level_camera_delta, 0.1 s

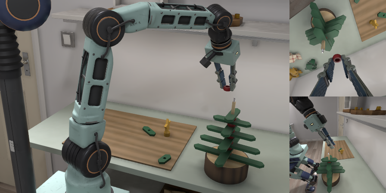R 299 399 1108, 29 87 39, -80 0 60, 25. Base. Camera 746, 1 38 93, 100 -2 0

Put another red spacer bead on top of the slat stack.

R516501468500500500490
